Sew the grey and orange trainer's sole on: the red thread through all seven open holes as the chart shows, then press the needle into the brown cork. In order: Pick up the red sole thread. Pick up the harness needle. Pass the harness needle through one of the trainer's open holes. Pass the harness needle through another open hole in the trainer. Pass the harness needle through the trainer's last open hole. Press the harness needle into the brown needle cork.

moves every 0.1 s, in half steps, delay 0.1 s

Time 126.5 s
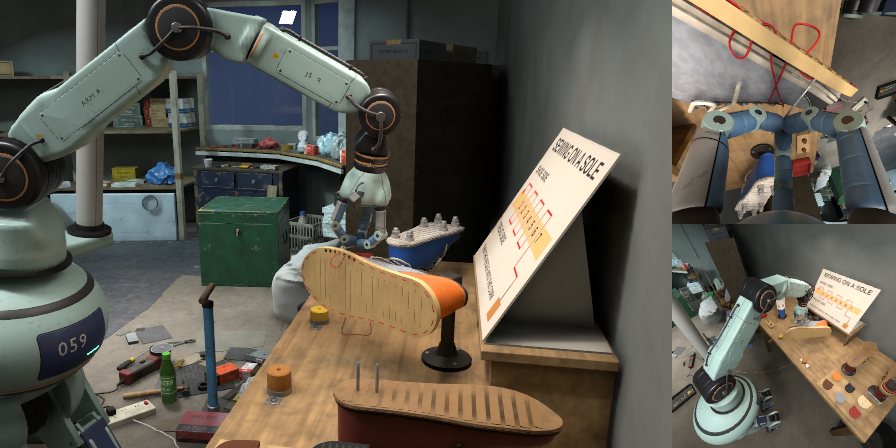C514 R510576518487598513432481571000t500491634i506504632m494502634e438481504

R473500479m507498496
R476500481499500502500
R479502481498500503500t500504497m506498496
R483502486i498499498
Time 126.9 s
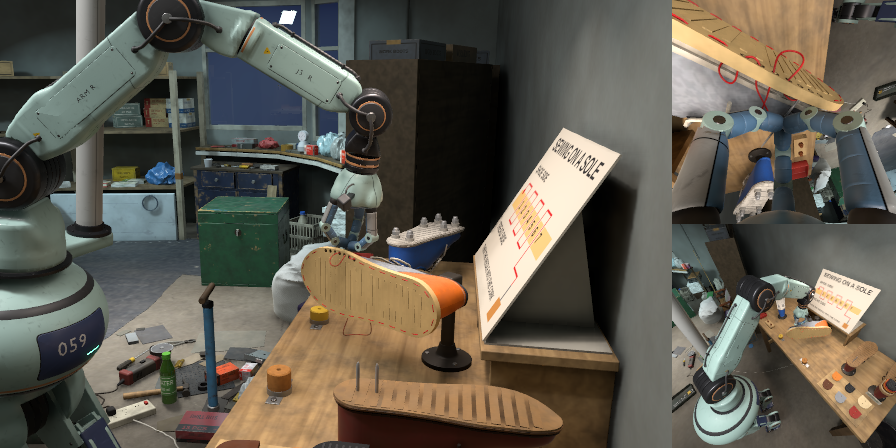C514 R506576514486598513432481571000t500491634i506503632m494502634e436478503

hold
Ri498499499
hold
Rm506498497
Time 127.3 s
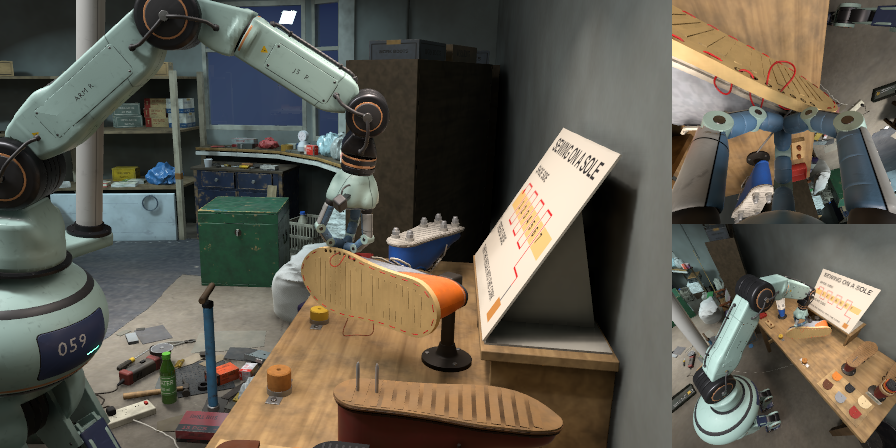C514 R505576513486598513432481571000t500491634i507504632m494502634e436478503

R492498494t500503498
R487498491
R487500491
hold
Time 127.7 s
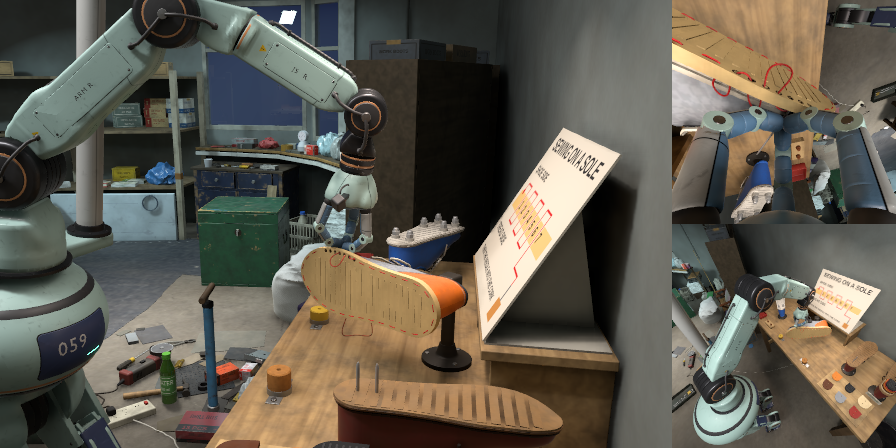C514 R503575512486598513432481571000t500491634i506504632m494503634e434476502

hold
Rt500504497
hold
hold
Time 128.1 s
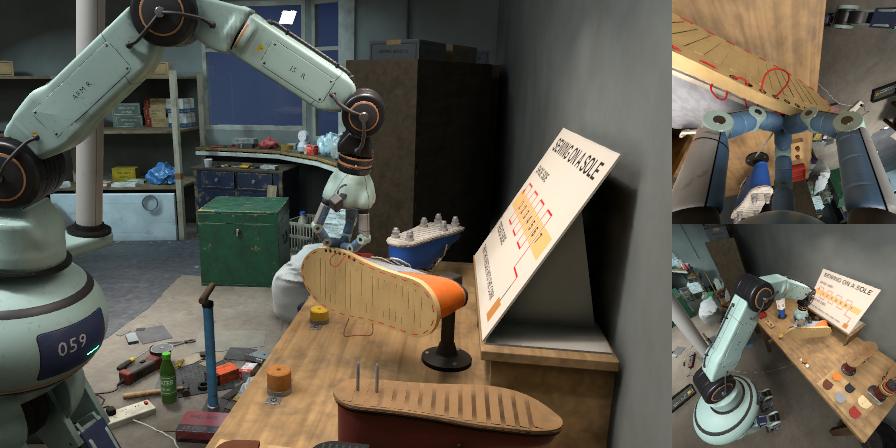C514 R503575512486598513432481571000t500491634i506504632m494503634e434476502

hold
hold
hold
hold
